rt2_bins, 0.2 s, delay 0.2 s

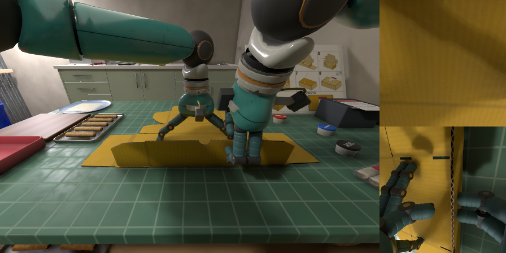R 452 -86 56, 43 1 -90, -90 -3 -43, 24, tips 0 -18 125, 12 23 129, -12 23 129. L 549 -18 -4, 5 -1 -100, 0 100 -2, 126, tips 0 102 125, 12 -102 128, -12 -102 129. Base. Head 0 26. Camera 193 0 218, 90 0 -43, 0 -100 0

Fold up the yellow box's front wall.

0 142 127 124 130 103 127 255 128 128 130 128 128 130 128 128 129 128 128 128 128 128 128 0 128 128 128 128 128 128 128 128 128 128 128 128 128 128
